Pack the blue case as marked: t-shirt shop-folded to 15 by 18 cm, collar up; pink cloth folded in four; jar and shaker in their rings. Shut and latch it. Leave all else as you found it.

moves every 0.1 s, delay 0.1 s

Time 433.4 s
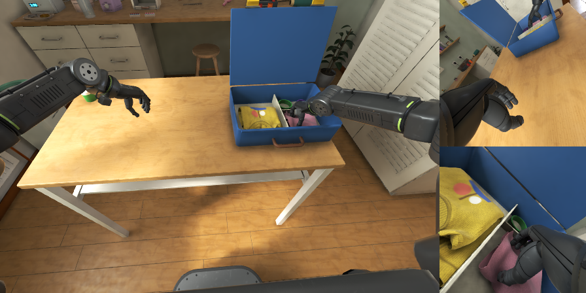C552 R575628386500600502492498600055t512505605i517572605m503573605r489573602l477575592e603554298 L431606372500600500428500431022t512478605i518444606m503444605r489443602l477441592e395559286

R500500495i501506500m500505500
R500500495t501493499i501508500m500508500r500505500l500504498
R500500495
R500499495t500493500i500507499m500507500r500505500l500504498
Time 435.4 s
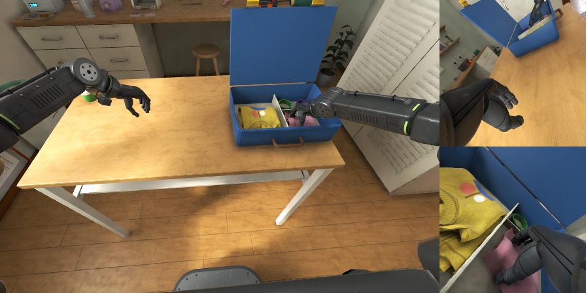C552 R575628383500600501492499600065t513504606i518579606m504583605r489579602l477580590e605554296 L431606372500600500428500431022t512478605i518444606m503444605r489443602l477441592e395559286

R500498498t500491499i500505500r500506500l499505498
R500496498t500496499i500503499m500499500r500503500
R500493499501500500500m500499500
R500490499t500503499i500497499m500496500r500497500l500498501
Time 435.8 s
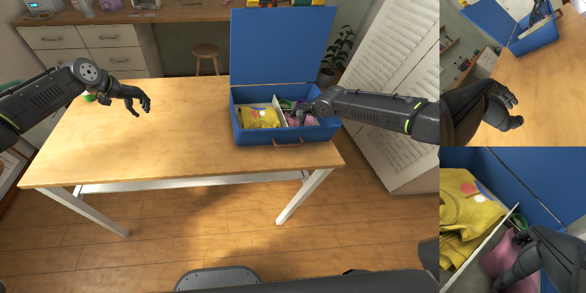C552 R575628383500600499492501600076t513495605i518584606m503584605r489584602l476584588e605554296 L431606372500600500428500431022t512478605i518444606m503444605r489443602l477441592e395559286

R501487499t500504501i500498501m500498501r500494500l500495502
R501484499t500501500i500498500m500498500r500499500l500499501e500491501
R502483500t500501500r500496500l500497501
R503483500t500505500i500497500m500499500r500496500l500497501
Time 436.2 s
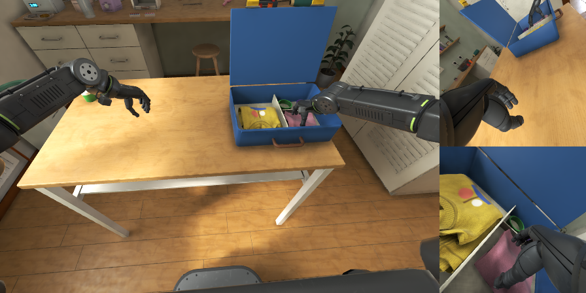C552 R576624383500600500492500600071t513498605i518581606m504581605r489581602l476581589e606552295 L431606372500600500428500431022t512478605i518444606m503444605r489443602l477441592e395559286

R504485499t500500499i500499500m500498500r500499500l500496502
R504486499t500503500i500495500m500495500r500496500l500495502
R504489499t500504500r500496500
R503492499t500505500i500496500m500495500
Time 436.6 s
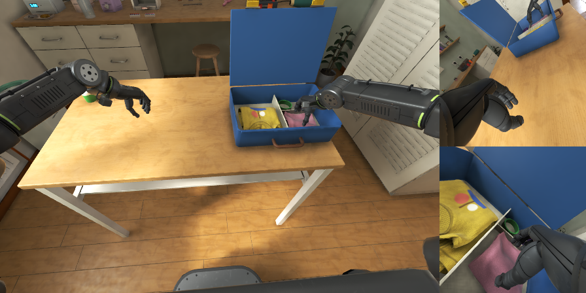C552 R577619383500600500492500600064t513501605i518577605m504578605r489576602l476576591e607550294 L431607372500600500428500431022t512478605i518444606m503444605r489443602l477441592e395559286

Rt500504500i500495500m500495500r500497500
Rt499500500i500499500m500499500
Rt500505500i500497500m500499500
Rt500501500i500499500m500498500
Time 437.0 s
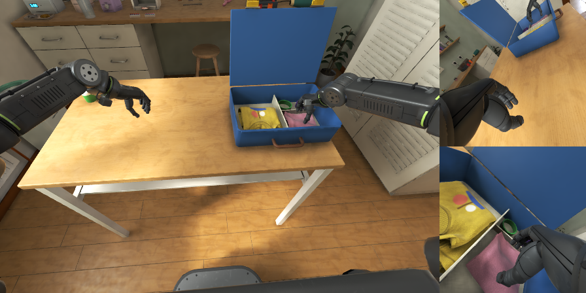C552 R578618383500600500492500600056t513505605i518573605m504574605r489572602l477574592e608549294 L431607372500600500428500431022t512478605i518444606m503444605r489443602l477441592e395559286

Rt500502500m500499500
Ri500499500m500499500r500499500l500499500
R496500497r500496500l500496500
R492502496t500505500i500497500m500498500r500495500l500495500
R488504494t500504500i500496500m500496500r500497500l500498500
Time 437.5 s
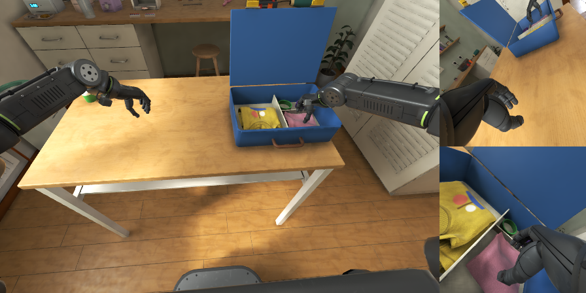C552 R578618383500600500492500600052t513507605i518572605m504572605r490571602l477572592e608549294 L431607372500600500428500431022t512478605i518444606m503444605r489443602l477441592e395559286

R485507493t500506500i500494500m500493500r500495500l500496500
R485509494i500495500m500495500r500495500
R486510495t500504500i500495500m500495500r500495500l500496500
R490511496t500504500i500495500m500495500r500495500l500496500
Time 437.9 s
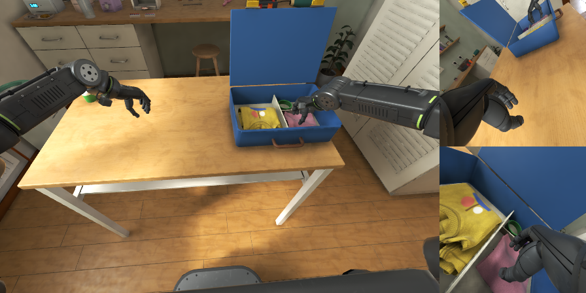C552 R573620381500600500492500600041t513513605i518566605m504566605r490565602l477567592e607550294 L431607372500600500428500431022t512478605i518444606m503444605r489443602l477441592e395559286

R492512497t500504500i500495500m500495500r500495500l500496500
R496512498t500504500i500495500m500495500l500496500
R498511498t500505500m500496500l500496500
R499510497t500504499i500497499m500499499r500495500l500493500
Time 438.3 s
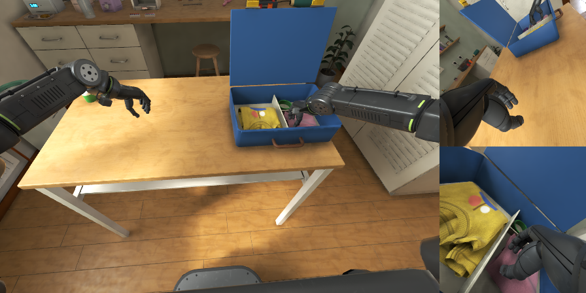C552 R570624381500600500492500600030t513517605i518560605m504560605r490559602l477562592e606552296 L431607372500600500428500431022t512478605i518444606m503444605r489443602l477441592e395559286

R500509496t500501500i500499500m500499500r500499500l500499500
R500507495t500503499i500498500m500499500r500497500l500497500
R500506494t500508499i500496500m500497500r500496500l500496500
R500503494t501513497i500493498m500496499
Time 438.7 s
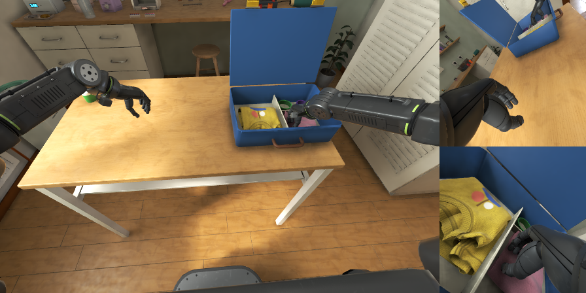C552 R570628380500600500492500600024t513521604i518557605m504558605r490556602l477558592e606553296 L431607372500600500428500431022t512478605i518444606m503444605r489443602l477441592e395559286

R500501494t500509498i500495499r500496500l500496500
Rt500503500r500497500l500497500
R500499497t499490502i500506501m500503501r500506500l500506500
R500497498r500506500l500506500
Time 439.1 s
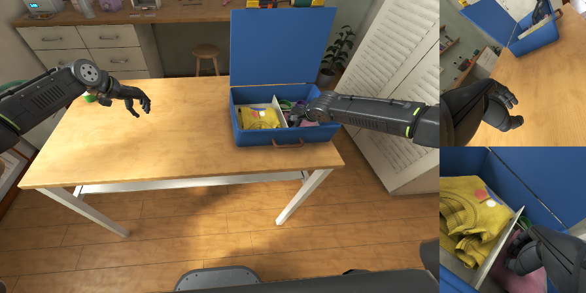C552 R570629378500600500492500600009t513531602i517551604m504555604r490551603l477553592e607554295 L431607372500600500428500431022t512478605i518444606m503444605r489443602l477441592e395559286

R500493498r500506500
Rl500502499
hold
R500498499l500501500
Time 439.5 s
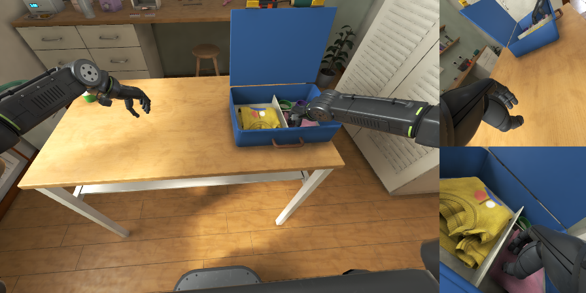C552 R570627378500600500492500600023t512522604i518557605m504558605r490558603l477559592e607553294 L431607372500600500428500431022t512478605i518444606m503444605r489443602l477441592e395559286

hold
hold
R500497499
R500494499i500501500
R499488499
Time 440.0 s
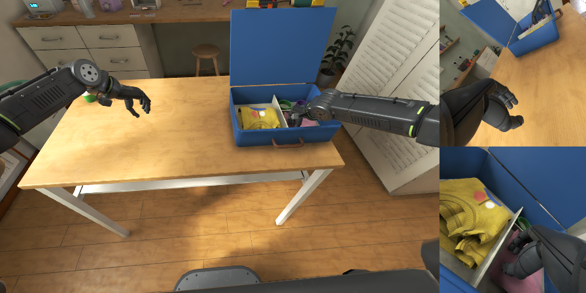C552 R571627378500600500492500600024t512521604i518557605m504558605r489558603l477560592e607553294 L431607372500600500428500431022t512478605i518444606m503444605r489443602l477441592e395559286

R499483500t500499500m500501500r500501500l500501500
R499477501
R498471501t500498500i500502500m500502500r500502500l500502500
R497466501501499499500
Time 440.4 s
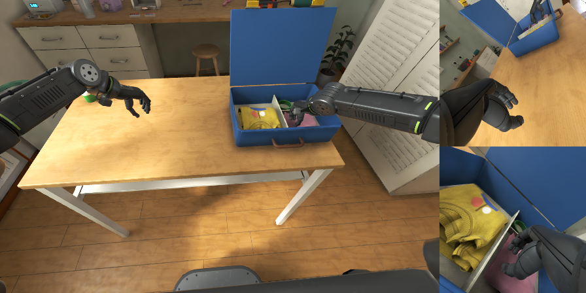C552 R570621379500600500492500600025t512520604i518558605m504559605r489559603l477560592e608551294 L431607372500600500428500431022t512478605i518444606m503444605r489443602l477441592e395559286

R494461502501498499500t500497500i500503500m500503500r500503500l500503500
R490458502502497498500
R485458501502496498500t500497500i500503500m500503500r500503500l500503500e496482503
R480464501503496498500
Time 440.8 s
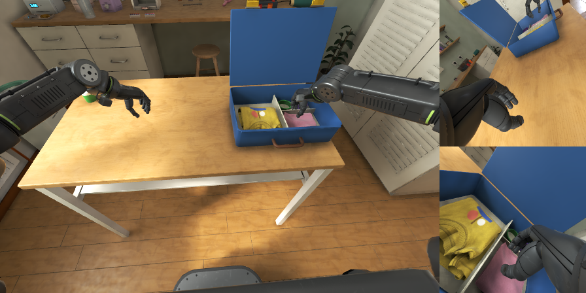C552 R568608380501600502490498599031t512518604i518561605m504562605r489562603l477563592e609547293 L431607372500600500428500431022t512478605i518444606m503444605r489443602l477441592e395559286

R477473501503496498500t500497500i500502500m500502500r500502499l500503500
R472482501503496498500l500502500
R469488501502495498500t501497500i500502500m500502500r500502500l500502500
R465492501502495497500i500502500m500502500r500502500
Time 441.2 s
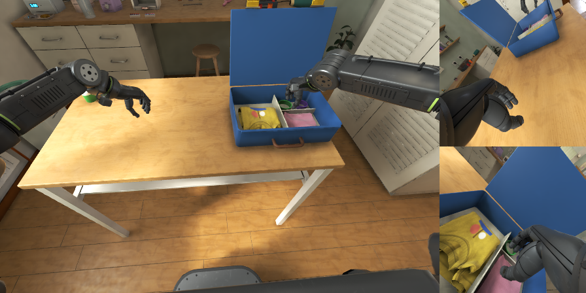C552 R560599380503600505485495599036t512515604i518564605m504564605r489564602l477566592e607543294 L431607372500600500428500431022t512478605i518444606m503444605r489443602l477441592e395559286

R461494501503495497500t500498500i500503500m500503500r500503500l500502500
R457495501503495498500t500498500l500502500
R455495501503495498500t500497500i500502500m500502500r500502500l500503500e476496519
R454496500503495498500i500502500r500502500e474495519
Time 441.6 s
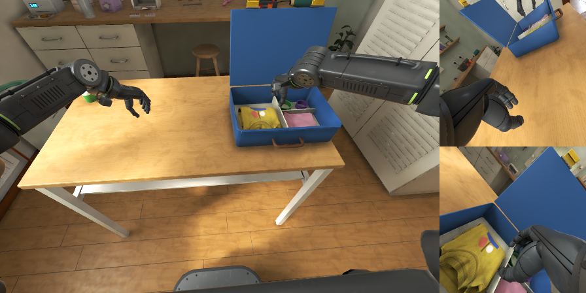C552 R547598381506599508479493598042t513512604i518567605m504567605r489567602l477569592e602542299 L431607372500600500428500431022t512478605i518444606m503444605r489443602l477441592e395559286

R454496500503496498500t500498500i500502500m500502500r500502500l500502500e472495519
R454498499503496498500t500498500i500502500m500502500r500502500e471496518
R455498499503495498500t500498500i500502500m500502500r500502500l500502500
R456499499503495498500t500498500i500502500m500502500r500502500
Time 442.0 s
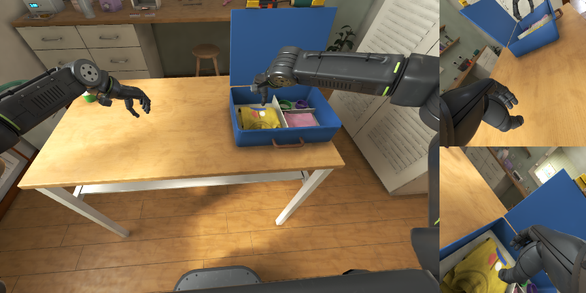C552 R532597381508599512474491596046t513510604i518569605m504569605r489569602l477571592e593540305 L431607372500600500428500431022t512478605i518444606m503444605r489443602l477441592e395559285

R457499498503495499500t500498500i500502500m500502500r500502500l500502500
R458499498503495499500t500498500i500502500m500502500r500502500
R459499497503495499500t500498500i500502500m500502500r500502500l500501500
R459499497504494498500t500498500i500502500m500502500r500502500l500501500
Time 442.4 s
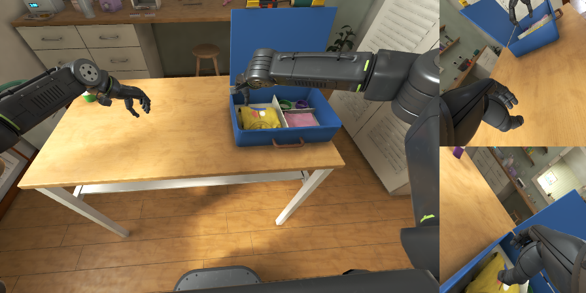C552 R517596381509598515468488594051t512508604i518571605m504571605r489572602l477574592e584540310 L431607372500600500428500431022t512478605i518444606m503444605r489443602l477441592e395559285

R459500497504494498500t500498500m500502500l500501500e469500511
R459500497504494498500t500498500i500502500m500502500r500502500l500502500
R460499497503495499500t500498500m500502500
R462499496503495499500t500498500i500502500r500502500
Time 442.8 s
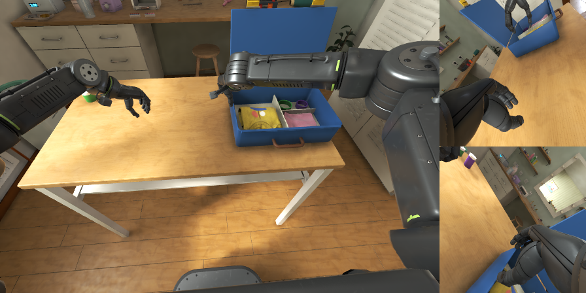C552 R503597381511597520461485591055t512505604i518573605m503574605r489574602l477575592e574540313 L431607372500600500428500431022t512478605i518444606m503444605r489443602l477441592e395559285

R466499497503496499500t500498500m500502500l500503499
R472500497503496499500m500501500
R478499497i500501500m500501500r500501500
R484499497501498500500
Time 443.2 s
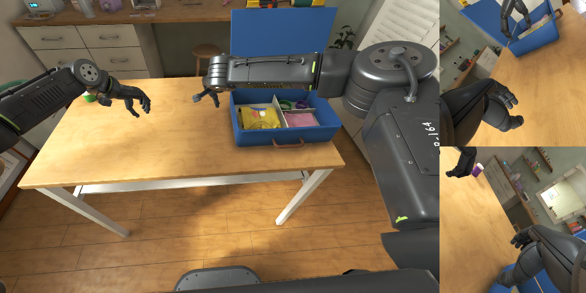C552 R492596380511597523457483589059t512504604i518575605m503575605r489575602l477577591e565541315 L431607372500600500428500431022t512478605i518444606m503444605r489443602l477441592e395559285

R489499498501499500500
R495499499501499500500
R498499499
hold
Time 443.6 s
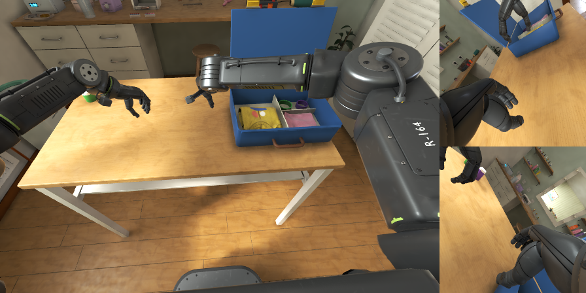C552 R488596380511596524456483588059t512503604i518575605m503575605r489576602l477578591e561541316 L431607372500600500428500431022t512478605i518444606m503444605r489443602l477441592e395559285

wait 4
R503500499e499498500
hold
hold
hold
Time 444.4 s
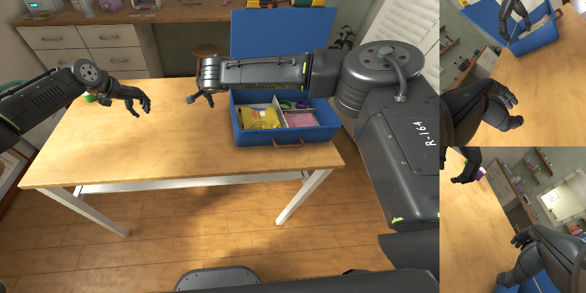C552 R489597380511596525456482588059t512503604i518575605m503575605r489576602l477578591e561541316 L431607372500600500428500431022t512478605i518444606m503444605r489443602l477441592e395559285

hold
B501502500
B503507500
B506515500
B510524500
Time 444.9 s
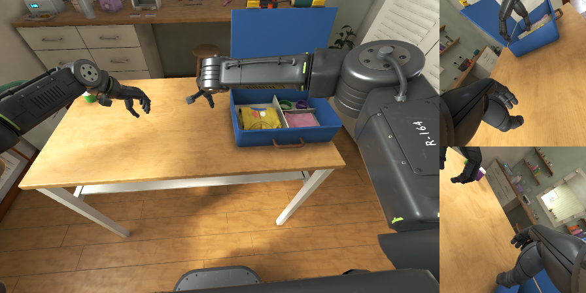C552 R488597380511596525456482588059t512503604i518575605m503575605r489576602l477578591e561541316 L431607372500600500428500431022t512478605i518444606m503444605r489443602l477441592e394559286

R497500499 B513531500
B516538500
B519545500
B522551499
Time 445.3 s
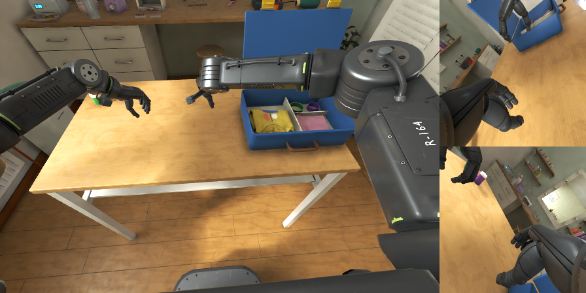C552 R488597380511596525455482588059t512503604i518575605m503575605r489576602l477578591e561541316 L431607372500600500428500431022t512478605i518444606m503444605r489443602l477441592e395559286

B524555499
B525559500
B526562500
B527564500
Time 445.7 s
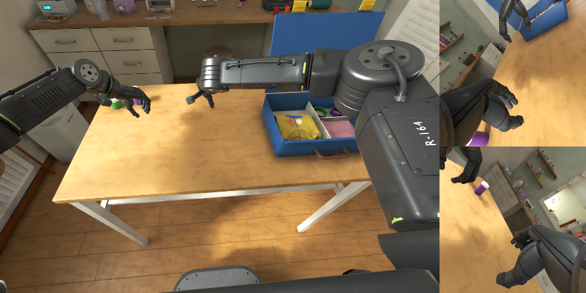C552 R488597380511596525455482588059t512503604i518575605m503575605r489576602l477578591e561541316 L431607372500600500428500431022t512478605i518444606m503444605r489443602l477441592e395559285

B527566499
B527566499
B527564500
B526561500
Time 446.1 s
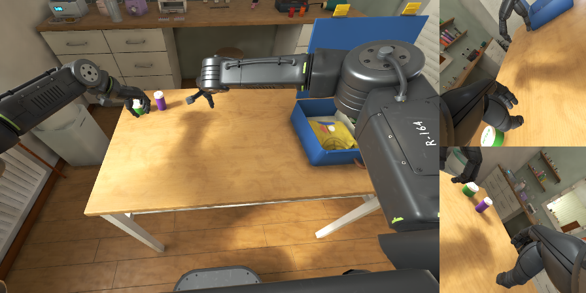C552 R489597380511596525455483588059t512503604i518575605m503575605r489576602l477578591e561541316 L431607372500600500428500431022t512478605i518444606m503444605r489443602l477441592e395559285

B525558500
B523554500
B520549500
B518543499
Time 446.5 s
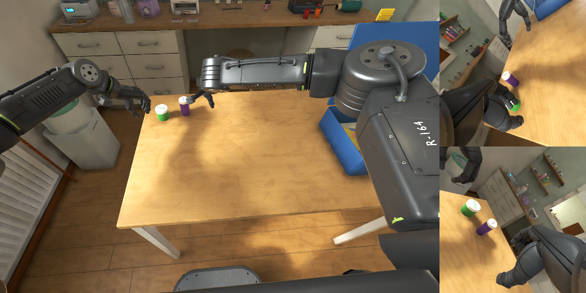C552 R489597379511596525455483588059t512503604i518575605m503576605r489576602l477578591e562541316 L431607372501600500428501431022t512478605i518444606m503444605r489443602l477441592e396559285

B516536499
B512529500
B509522500
B506514500
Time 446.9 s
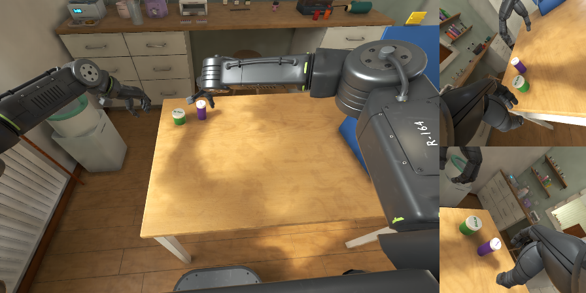C552 R489597379511596525455483588059t512503604i518575605m503576605r489576602l477578591e563540315 L432607372501600500428501431022t512478605i518444606m503444605r489443602l477441592e396559285

hold
hold
hold
hold
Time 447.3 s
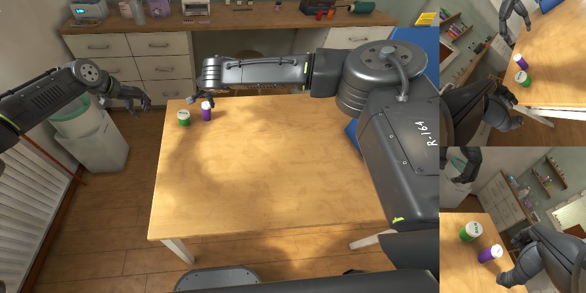C552 R489597379511596525455483588059t512503604i518575605m503576605r489576602l477578591e562540316 L431607372501600500428500431022t512478605i518444606m503444605r489443602l477441592e396559285

hold
hold
hold
hold
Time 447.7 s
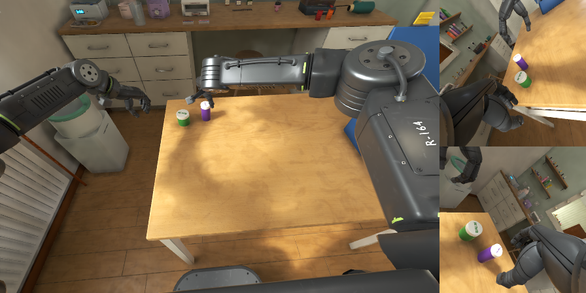C552 R489597380511596525455483588059t512503604i518575605m503576605r489576602l477578591e562541316 L431607372501600500428501431022t512478605i518444606m503444605r489443602l477441592e395559285

hold
hold
hold
R500500501 Li500499500m500499500r500499500
R499500504 L502499499501501501500t500502500i500498500m500498500r500498500l500498500
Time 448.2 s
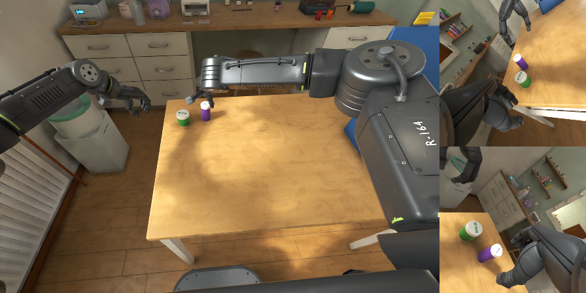C552 R489597380511596525455482588059t512503604i518575605m503576605r489576602l477578591e561541316 L431607372500600500428500431022t512478605i518444606m503444605r489443602l477441592e395559285

R498502508 L502499500i500498500
R496503513 L503499501502502502500i500498500m500498500r500498500l500498500
R495505516 L503499501503502502500t500503500i500497500m500497500r500497500l500497500
R495507517 L503500501504503503500t501502500i500498500m500498500r500498500l500498500
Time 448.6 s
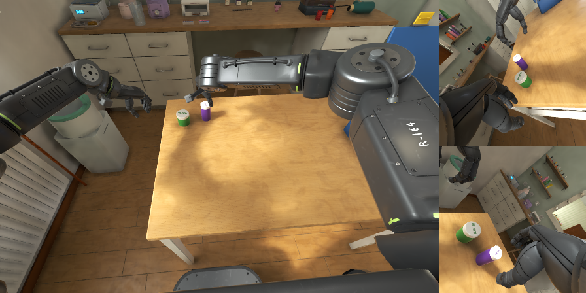C552 R487598383511596524455483588059t512503604i518575605m503576605r489576602l477578591e559542316 L431607373499600502427500432026t512480605i518441606m503441605r489441602l477439592e395559286

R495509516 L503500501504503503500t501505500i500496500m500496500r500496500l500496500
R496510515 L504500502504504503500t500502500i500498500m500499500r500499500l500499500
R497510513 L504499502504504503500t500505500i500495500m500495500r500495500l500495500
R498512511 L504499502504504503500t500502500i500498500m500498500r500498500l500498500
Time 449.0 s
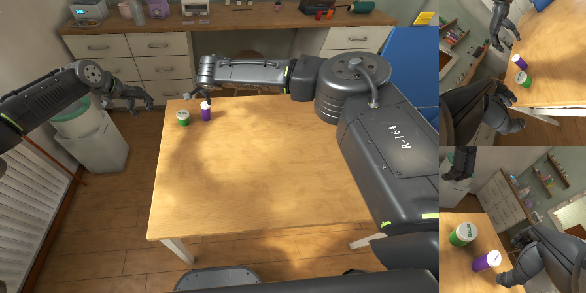C552 R485601389511596524455483588059t512503604i518575605m503576605r489576602l477578591e554545317 L432607374496600506424501435033t513483605i518438606m503438605r489438603l477436592e396559286

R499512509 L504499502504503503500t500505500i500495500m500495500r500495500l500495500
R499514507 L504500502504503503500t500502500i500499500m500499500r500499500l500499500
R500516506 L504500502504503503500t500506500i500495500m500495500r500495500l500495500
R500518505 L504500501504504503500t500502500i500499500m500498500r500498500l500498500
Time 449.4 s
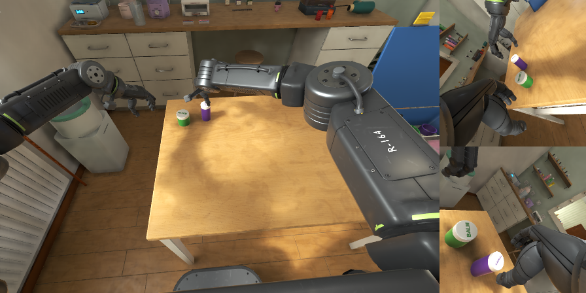C552 R484605392511596524455483588059t512503604i518575605m503576605r489576602l477578591e550549317 L433607375493599511422501438041t513487605i518434606m503434605r489434603l477432592e396559286

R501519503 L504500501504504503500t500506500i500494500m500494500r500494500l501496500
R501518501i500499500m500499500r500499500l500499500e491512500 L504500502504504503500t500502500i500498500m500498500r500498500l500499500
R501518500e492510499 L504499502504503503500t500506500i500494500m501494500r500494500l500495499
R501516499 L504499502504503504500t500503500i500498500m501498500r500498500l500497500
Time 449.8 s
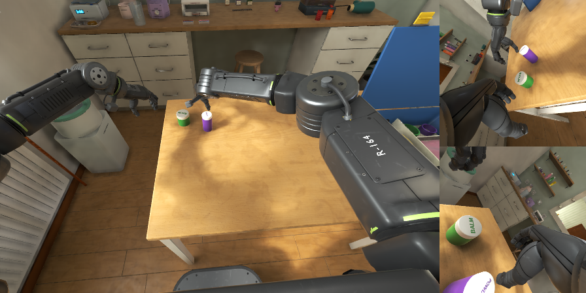C552 R484612394511596524455483588059t512503604i518575605m503575605r489576602l477577591e548553317 L434608376490598516419501442050t512492605i518429606m503429605r489429603l477428592e396560286

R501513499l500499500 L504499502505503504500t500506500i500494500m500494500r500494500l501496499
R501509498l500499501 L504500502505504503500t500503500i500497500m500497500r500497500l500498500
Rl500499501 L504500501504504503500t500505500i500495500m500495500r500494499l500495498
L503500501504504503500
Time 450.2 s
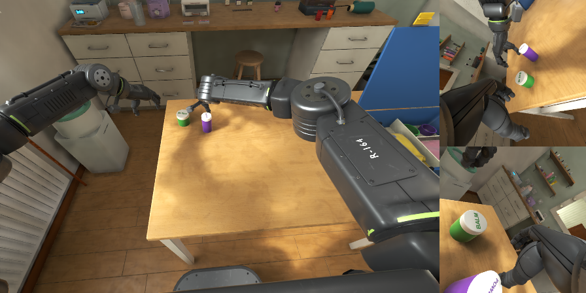C552 R484617394511596525455483588059t512503604i518575605m503575605r489575602l477576591e546556316 L434608377487597521417501445061t512497605i518424606m503424606r489423603l477422591e397560287

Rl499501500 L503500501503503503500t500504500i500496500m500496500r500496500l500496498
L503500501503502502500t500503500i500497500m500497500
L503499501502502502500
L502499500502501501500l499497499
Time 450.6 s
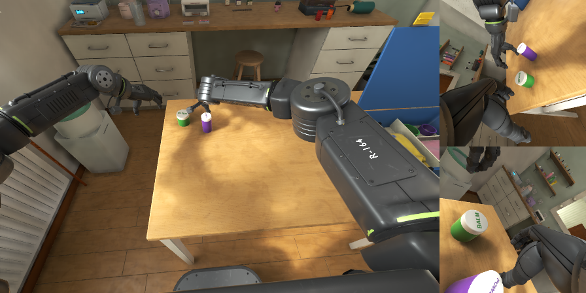C552 R484617394511596525455483588059t512503604i518575605m503575605r489575602l477577591e546556316 L435608378485596525415500448071t512502605i518419606m504419606r489418602l477421590e397560287

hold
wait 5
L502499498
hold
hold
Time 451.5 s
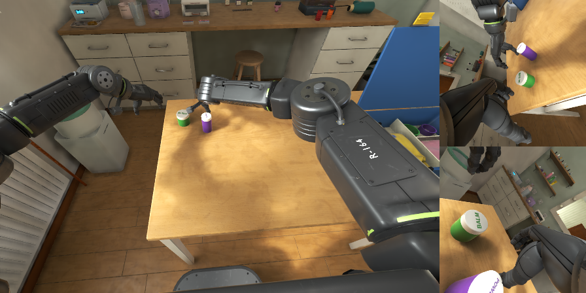C552 R484617394511596525455482588059t512503604i518575605m503575605r489575602l476577591e546556316 L435608378484595526414500448071t512503605i518419606m503419606r489418602l476418589e397560287

hold
R501498500
R501496502
R501493504
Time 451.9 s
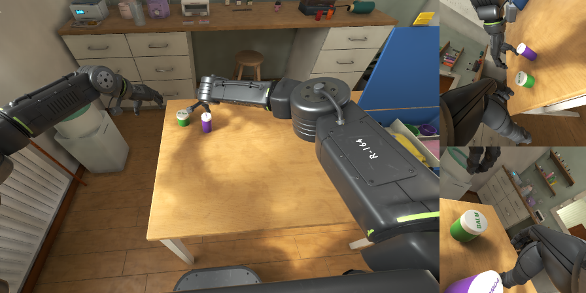C552 R484617394511596525455482588059t512503604i518575605m503575605r489575602l476577591e546556316 L435608378484595526414500448071t512503605i518419606m503419606r489418602l476418589e397560287

R501490505i500501500m500501500r500501500
R501486503
R501483500
R501480497
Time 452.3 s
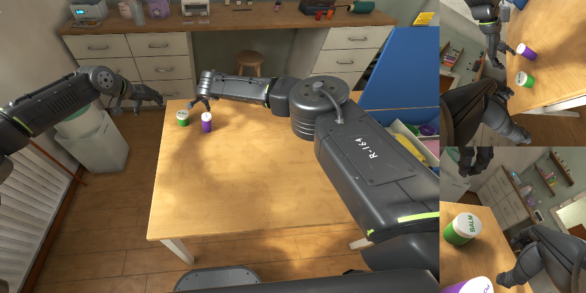C552 R484613396511596525455483588059t512503604i518575605m503575605r489576602l476577591e545555316 L435608378484595526414500448071t512503605i518419606m503419606r489418602l476418589e397560287

R502481494
R502484492
R502488490l500501500
R503492487
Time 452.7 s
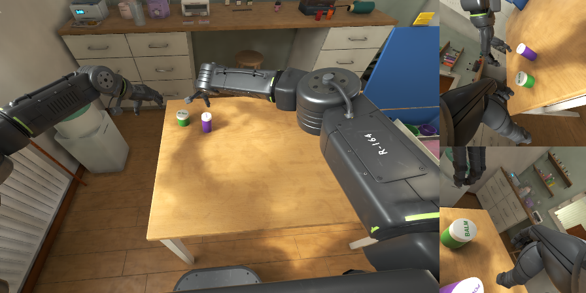C552 R484608394511596525455482588060t512503604i518575605m503576605r489576602l476577591e548552317 L435608378484595526414500448071t512503605i518419606m503419606r489418602l476418589e397560287

R503493484e509491500
R503495480
R503496479t500499500
R503497478
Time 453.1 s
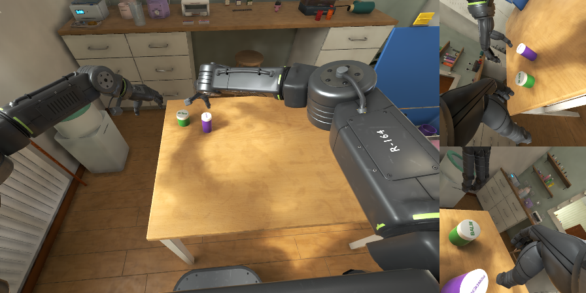C552 R485606389511596525455482588060t512503604i518575605m503576605r489576602l477577591e552549317 L435608378484595526414500448071t512503605i518419606m503419606r489418602l476418589e397560287

R503498479
R503501480
R503503481
R503506483
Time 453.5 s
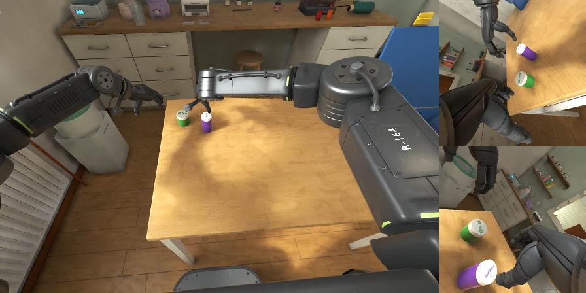C552 R486606382511596525456482588060t512503604i518575605m503576605r489576602l477577591e556547317 L435608378484595526414500448071t512503605i518419606m503419606r489418602l476418589e397560287

R502507485
R502506489
R502504492
Re499499500
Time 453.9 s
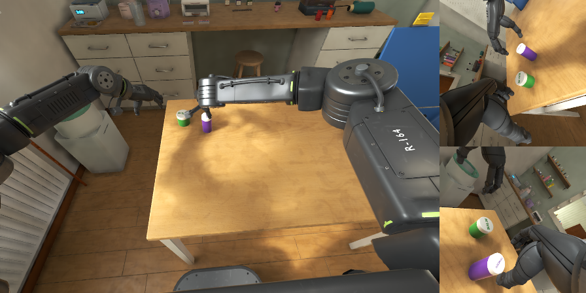C552 R486608378511596525456482588060t512503604i518575605m503576605r489576602l477577591e559548317 L435608378484595526414500448071t512503605i518419606m503419606r489418602l476418589e397560287

R501501497
hold
hold
hold
R501502499
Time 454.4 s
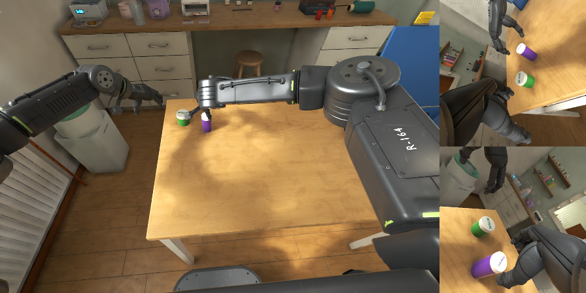C552 R486608377511596525456482588060t512503604i518575605m503576605r489576602l477577591e559547317 L435608378484595526414500448071t512503605i518419606m503419606r489418602l476418589e397560287

R501506499t500501500i500499500m500499500r500499500l501500500
R501511499l501500500 L501499499
R500514499t500502500i500498500m500498500r500498500l500499500
R500514499t501506500i500496500
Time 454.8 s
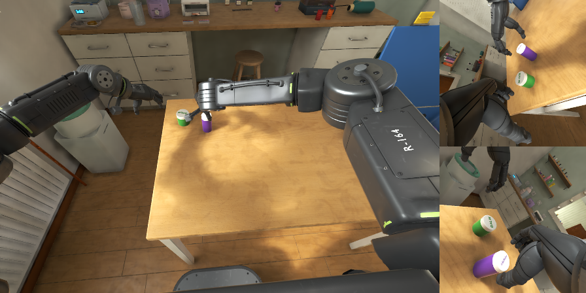C552 R486610377511596525455483588059t512503604i518575605m503575605r489575602l478577591e559548317 L435608378484595526414500448071t512503605i518419606m503419606r489418602l476418589e397560287

R501511499t500503500i500498500m500498500r500498500l499498500
R501509498t500506500i500497500m500498500
R501508498t500501500i500499500m500498500r500498500l500498500
R501506499
